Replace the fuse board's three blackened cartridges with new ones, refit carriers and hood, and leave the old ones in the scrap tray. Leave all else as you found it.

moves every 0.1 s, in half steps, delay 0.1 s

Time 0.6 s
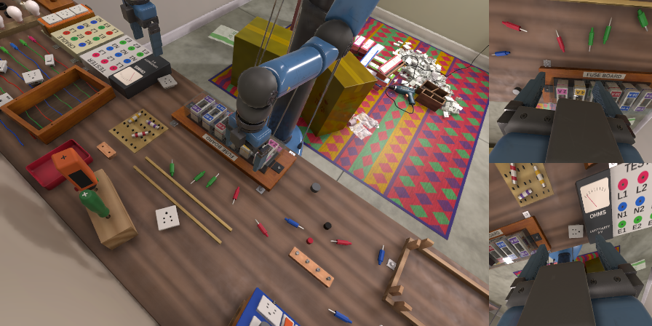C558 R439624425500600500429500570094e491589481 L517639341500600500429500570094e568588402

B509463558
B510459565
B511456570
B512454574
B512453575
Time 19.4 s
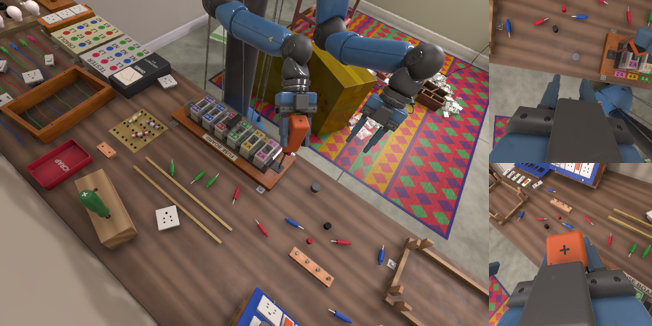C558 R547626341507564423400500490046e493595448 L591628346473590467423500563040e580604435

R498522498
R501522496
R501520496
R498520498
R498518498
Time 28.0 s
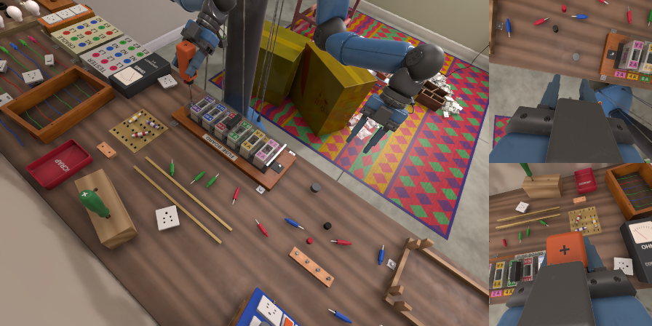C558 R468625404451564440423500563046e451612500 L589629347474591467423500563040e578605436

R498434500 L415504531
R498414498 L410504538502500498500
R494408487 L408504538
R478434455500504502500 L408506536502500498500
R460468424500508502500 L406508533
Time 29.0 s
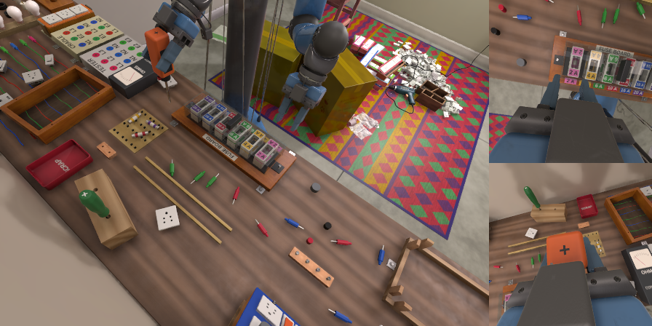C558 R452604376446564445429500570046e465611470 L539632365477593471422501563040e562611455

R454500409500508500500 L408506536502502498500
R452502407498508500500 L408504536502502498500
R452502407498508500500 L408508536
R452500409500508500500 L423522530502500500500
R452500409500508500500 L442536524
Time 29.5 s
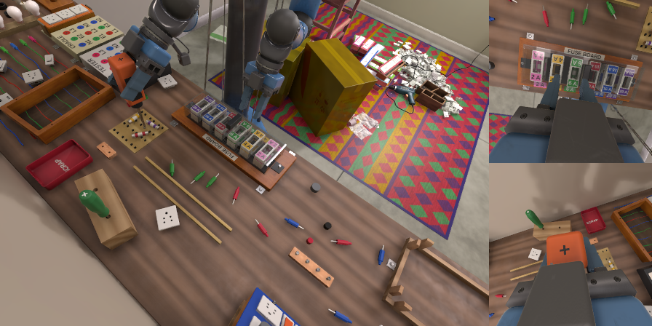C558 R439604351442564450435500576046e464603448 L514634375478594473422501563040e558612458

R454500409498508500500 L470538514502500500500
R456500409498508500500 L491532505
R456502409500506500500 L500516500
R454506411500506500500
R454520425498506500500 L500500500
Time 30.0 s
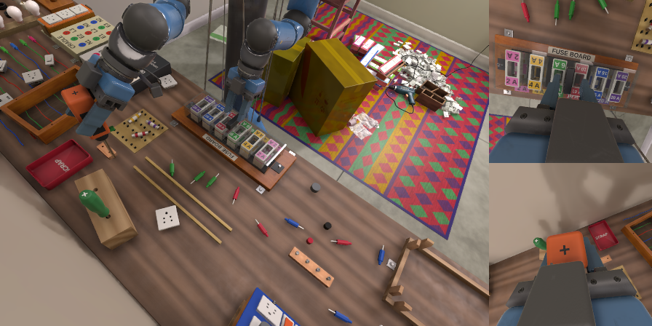C558 R425605326438564455441499580046e459588427 L508641378479594474422500563040e558612459

R458532442 L500500502
R469534463
R482526481500500498500
R495514495
hold
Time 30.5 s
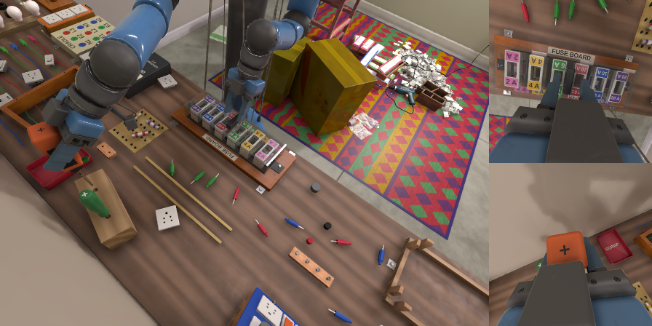C558 R416612314437564456443500582046e456580419 L508642378479594474422500563040e558612459

hold
R502500500
hold
hold
hold
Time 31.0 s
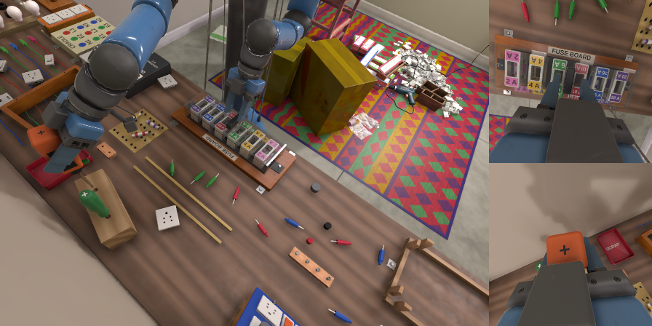C558 R416613314437564456443500582046e456580419 L508642378479594474422500563040e558612459

hold
hold
hold
L502498502
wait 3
R502508502 L502514502
R502518502500498502500 L502530502
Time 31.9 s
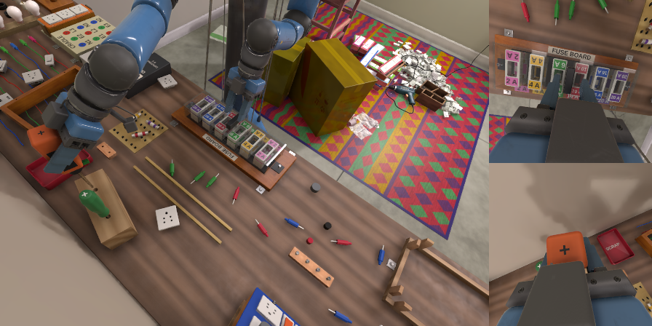C558 R416613314437564456443500582046e456580419 L508642378479594474422500563040e558612460

R502522502 L502534500
R502520500498498500500 L502528500500500500460
R502520500 L502516502
R502520502
R500522502
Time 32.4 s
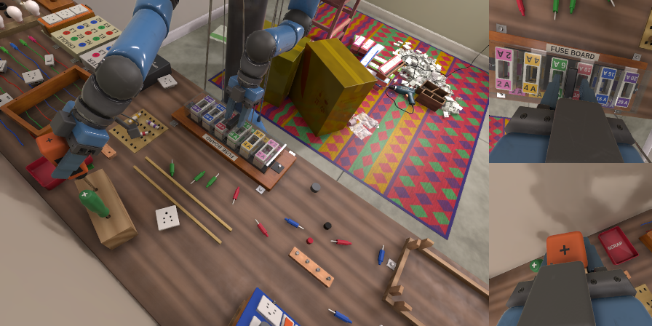C558 R416620314438564455441500581046e456581420 L509649378479594474422500563031e559612461

R500528502
R500536500
R502540500
R502534502
R500526502500500500522
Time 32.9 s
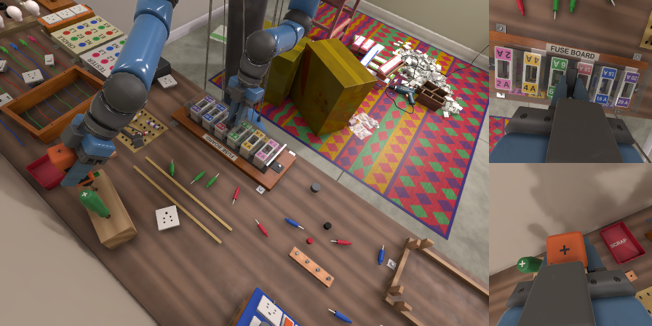C558 R416630314437564455442500581046e456579419 L509649378479594474422500563018e559612461

hold
R500500502
hold
hold
hold
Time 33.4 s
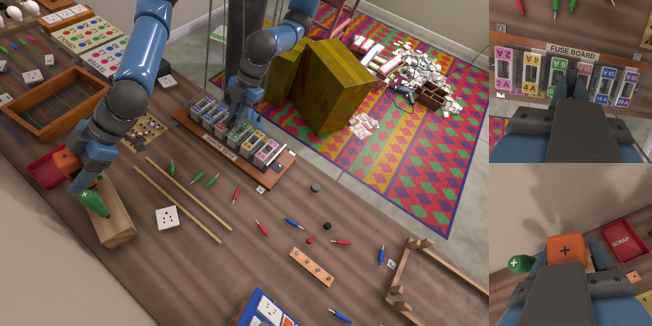C558 R416632314438564455442500581068e456579419 L509649378479594474422500563018e559612461

hold
hold
L500490502
L500480502
L500476502
L500474500
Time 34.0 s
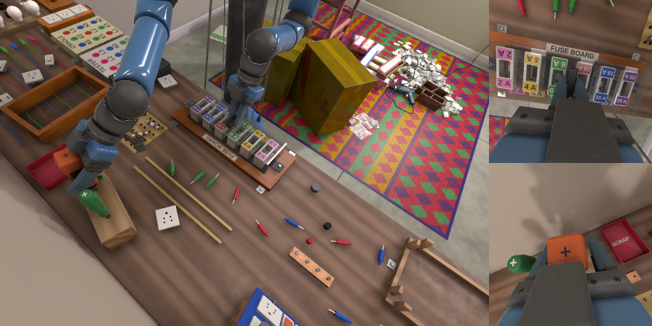C558 R416632314438564455442500581068e456579419 L509646378479594474422500563018e559612461

L502462500
L500450500
L500438500
L502432498
L522444485500494500500
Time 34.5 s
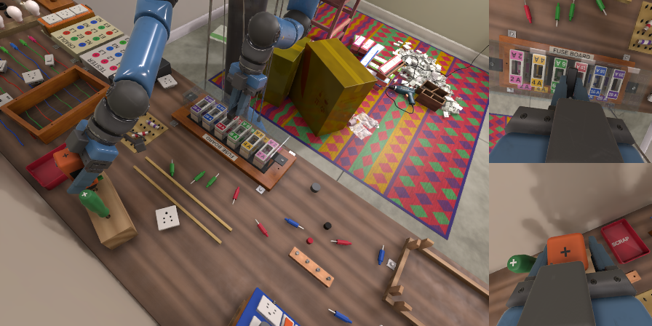C558 R416632314438564455442500581068e456579419 L509634378479594474422500563018e557611457

R504500503 L543460466500488500500
R520498513 L561476450500484500500
R541496528 L571488443498482500500
R560496545 L575494442498482500500
R575494559500500500500 L577494442500482500500
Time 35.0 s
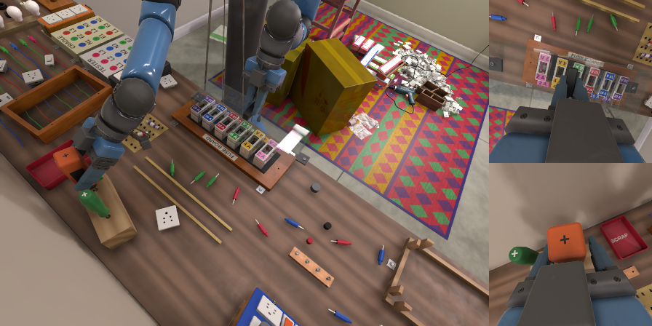C558 R422632318438564455441500581068e460587426 L523627366482594471415500553018e557610448

R577498571505498497500 L577494442500480500500
R572502579507496495476 L575492442498480500500
R565508586509492491500 L573492440498480498500
R558512589510492489500 L573494440500482498500
R558512589512492489500 L573494441500482500500
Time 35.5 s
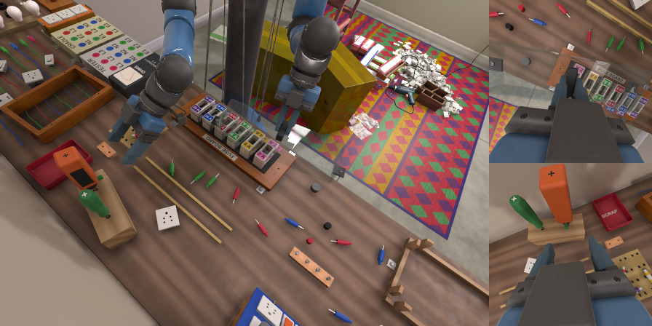C558 R442632339444569455438499578056e465601446 L544626350488594469407500536018e561606437

R558512591512492489500 L575492442498480500500
R558512591512492488500 L575492442498480500500
R560514591512490488500 L575492442498482500500
R560512591512490489500 L575492442498482500500
R558512591512492489500 L573492441500480498500
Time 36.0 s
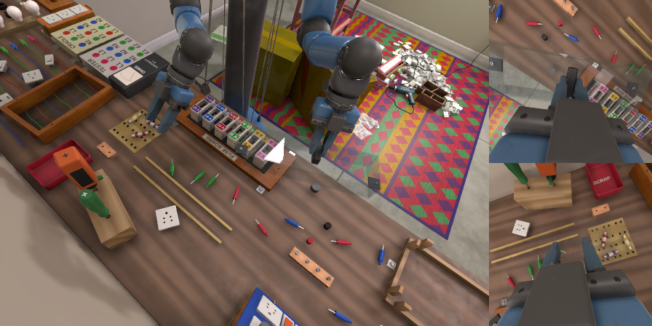C558 R458636363455579458431499572044e466609465 L564625333493594467402500520018e567600425

R558512591512492488500 L573492441500480498500
R558514591512492488500 L573492441498482500500
R558514591512490489500 L575492442498482500500
R558514589512490489500 L573492443500482500500
R550526578512492489500 L568490445500482500500
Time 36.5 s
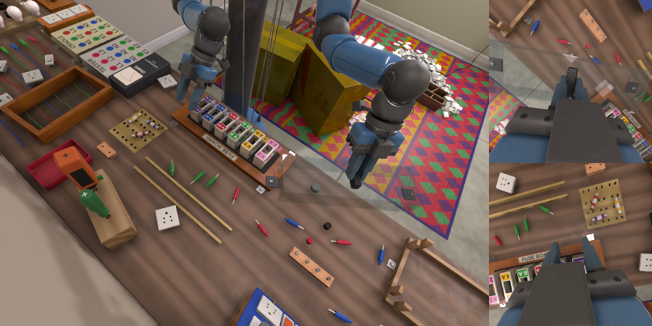C558 R475639388467587463425499566044e463612480 L585624316499594467400500502018e575589411

R538540562509496491500 L563492450498484500500
R521542535505498495500 L548494462498488500500
R508534513 L530494474498492498500
R502520502 L512494488
L500494498500498500500
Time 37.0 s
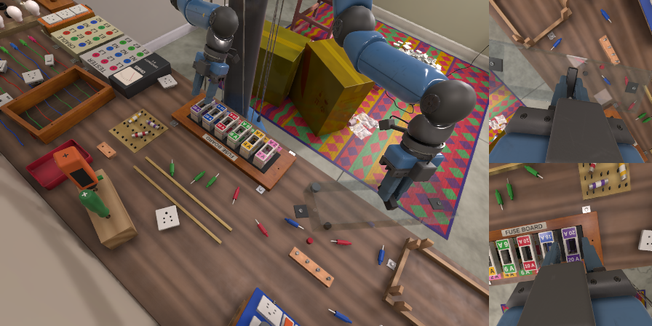C558 R482648398473590467423500563044e461613487 L598623306504594466401501490018e580580403

R500500502 L498496502
hold
hold
hold
R500514500
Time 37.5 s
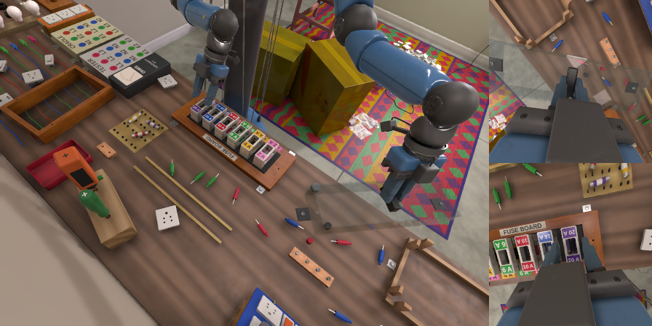C558 R482648398473591467423500563044e461613487 L598623305504594467401500489018e580579403

R500528502
R500532502
R500526502
R500514502
hold
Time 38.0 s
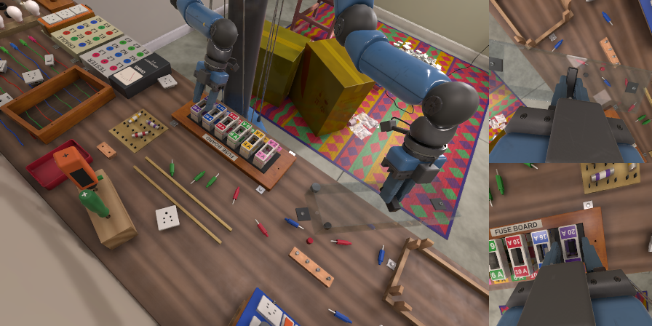C558 R482655399473591467423500563044e460613488 L598623305504594467401500489018e580579403

hold
R500498500500500500460
R500498500500500500460
R500500500500500500460
R500500502500500500460
hold
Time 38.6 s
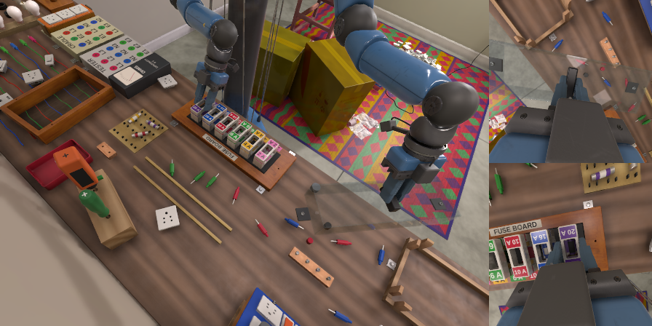C558 R482655398473591467423500563033e460613487 L598623305504594467401500489018e580579403

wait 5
R500494502
R500490502
R500480502
R500470502
R500470502
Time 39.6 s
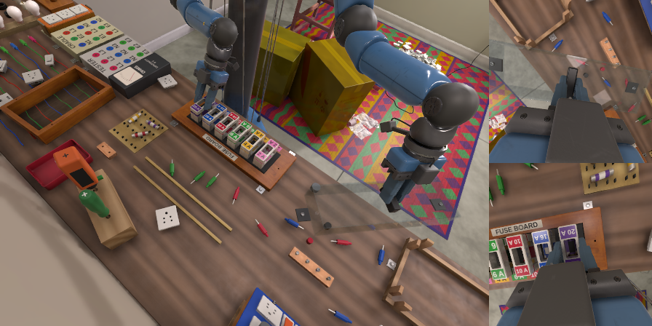C558 R482652398473591467423500563033e460613487 L598623305504594467401500489018e580579403

R500480502
R500488500
R500496500
hold
hold
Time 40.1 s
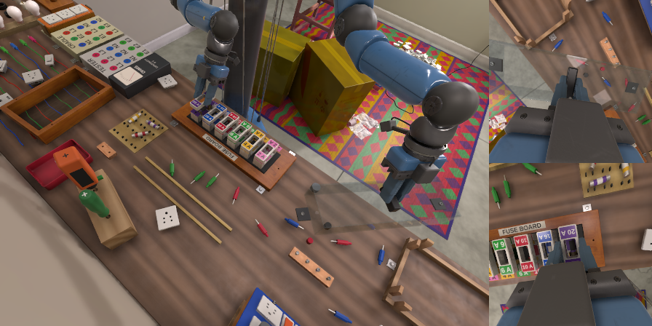C558 R482649398473591467423500563033e461613487 L598623305504594467401500489018e580579403

hold
hold
hold
R498498502
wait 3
R495478495
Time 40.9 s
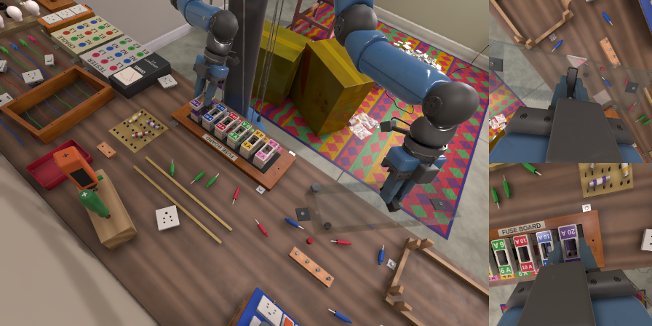C558 R482649399473591467423500563033e460613487 L598623305504594467401500489018e580579403

R486460484
R468470453
R450490424
R439504413
R438508411
